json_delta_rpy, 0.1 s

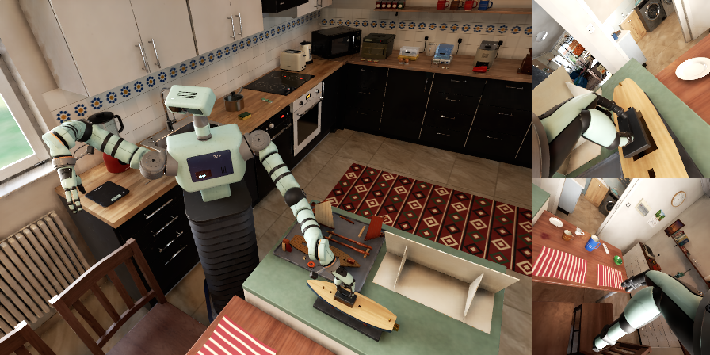R 315 -445 540, 0 0 -100, 100 0 0, 81, tips 13 -10 103, 18 89 104, 3 90 105. L 657 362 121, 8 1 -100, -64 -77 -6, 11, tips 11 -26 105, 19 -63 107, 5 -36 62. Base. Camera 1267 -38 1164, -79 19 -58, 28 96 -7

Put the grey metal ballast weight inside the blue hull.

{"left": {"position": {"x": -0.2, "y": 0.1, "z": -0.8}, "grip": 0.00}}
